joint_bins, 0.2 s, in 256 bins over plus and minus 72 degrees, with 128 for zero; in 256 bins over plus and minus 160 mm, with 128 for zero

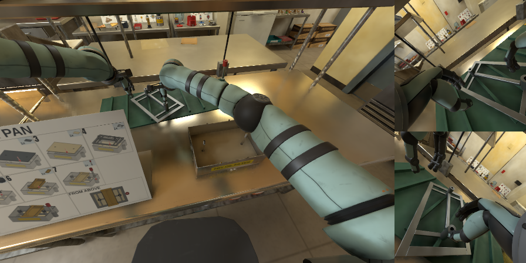R joints 93 8 -65 42 76 -62 62, 661 116 979, 2 18 -98, 96 26 7, 32, tips 12 17 105, 20 62 105, 6 62 105. L joints 116 60 -121 84 95 -41 84, 657 250 1022, 8 -16 -98, -97 -23 -4, 32, tips 13 -17 104, 20 -62 105, 5 -62 105. Torso joints 245. Base. Camera 140 -4 1365, 63 -5 -78, -7 -100 1

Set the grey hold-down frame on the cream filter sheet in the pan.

128 128 128 129 128 128 128 103 128 128 128 128 128 128 128 128 128 128 128 128 128 128 128 128 101 128 128 128 128 128 128 128 128 128 128 128 128 128
